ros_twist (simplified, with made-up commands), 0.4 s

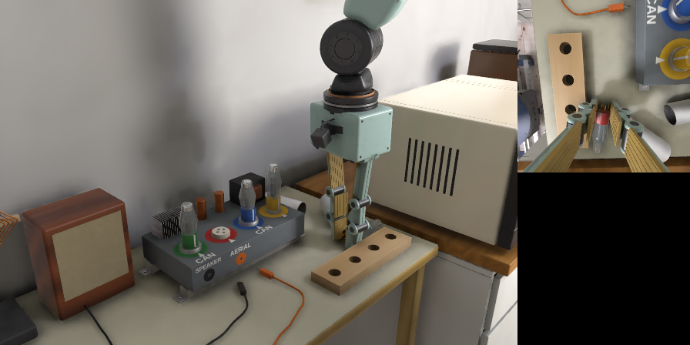R 781 241 27, -1 -3 -100, 98 -18 -1, 26. Base. Camera 319 905 469, 67 -64 -38, -69 -72 -1

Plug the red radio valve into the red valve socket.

twist: {linear: {x: 0.000, y: 0.000, z: 0.011}, angular: {x: 0.00, y: 0.00, z: 0.00}}
gripper: {position: 0.017}
cmd_vel: {linear: {x: 0.000, y: 0.000}, angular: {z: 0.000}}
